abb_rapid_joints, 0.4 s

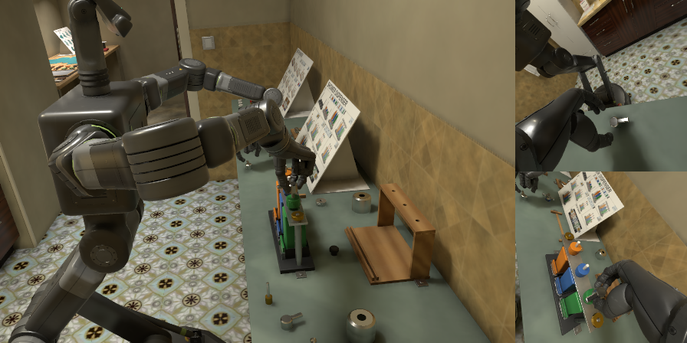R joints 120 51 -114 121 -95 47 -147, 436 -119 1019, 1 0 -100, 75 67 1, 15, tips 14 31 124, 24 61 124, 5 62 125, -10 43 56, -22 42 51. L joints 95 65 -110 84 118 -100 -138, 361 408 878, 0 0 -100, 91 42 0, 46, tips 15 -17 124, 24 -77 126, 6 -77 125, -10 -40 66, -21 -39 60. Torso joints 285. Base. Camera 315 -964 1470, 5 90 -43, 99 -8 -7
T_ROB_R: MoveAbsJ [120.5,50.6,-113.6,120.7,-95.3,46.7,-147.2], vmax, fine, tool0;
T_ROB_R: g_MoveTo 15.4;
T_ROB_R: Set_thumb [13.7,31.2,123.5];
T_ROB_R: Set_index [23.9,60.8,124.5];
T_ROB_R: Set_middle [5.4,62.4,124.8];
T_ROB_R: Set_ring [-10.5,42.6,55.8];
T_ROB_R: Set_little [-22.1,41.8,51.0];
T_ROB_L: MoveAbsJ [95.3,64.6,-110.3,83.9,117.9,-99.8,-138.3], vmax, fine, tool0;
T_ROB_L: g_MoveTo 45.8;
T_ROB_L: Set_thumb [15.2,-16.6,124.4];
T_ROB_L: Set_index [23.5,-77.3,125.7];
T_ROB_L: Set_middle [6.5,-77.4,125.4];
T_ROB_L: Set_ring [-10.1,-40.1,65.8];
T_ROB_L: Set_little [-21.2,-39.3,59.7];
Set_torso [285.3];
Set_base [0.0,0.0,0.0];

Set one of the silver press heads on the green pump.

T_ROB_R: MoveAbsJ [120.3,50.6,-113.7,120.6,-95.4,46.6,-147.4], vmax, fine, tool0;
T_ROB_R: g_MoveTo 21.2;
T_ROB_R: Set_thumb [13.5,27.6,123.7];
T_ROB_R: Set_index [23.9,63.4,124.7];
T_ROB_R: Set_middle [5.4,64.9,125.1];
T_ROB_R: Set_ring [-10.7,42.8,55.4];
T_ROB_R: Set_little [-21.6,41.4,51.0];
T_ROB_L: g_MoveTo 46.4;
T_ROB_L: Set_thumb [15.3,-15.8,124.6];
T_ROB_L: Set_middle [6.5,-77.2,125.4];
T_ROB_L: Set_ring [-10.2,-40.5,65.8];
T_ROB_L: Set_little [-21.6,-39.4,59.1];
Set_base [0.1,0.0,0.0];
